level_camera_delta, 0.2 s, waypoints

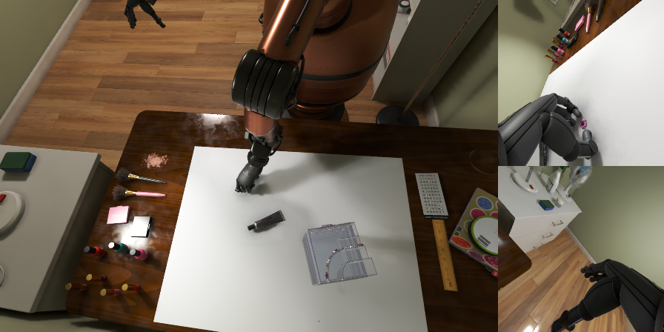R -363 513 756, 0 100 0, -99 0 14, 81, tips 13 -10 103, 18 89 104, 3 90 105, -11 90 102. L -73 818 331, 8 99 -9, 70 1 71, 15, tips 14 -20 90, 14 -58 91, 5 -37 62, -8 -34 55. Camera 817, -8 89 44, 100 9 0

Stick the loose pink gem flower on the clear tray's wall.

R500500500 L500502500500500500499t501498500i499501501m500500500r500500501
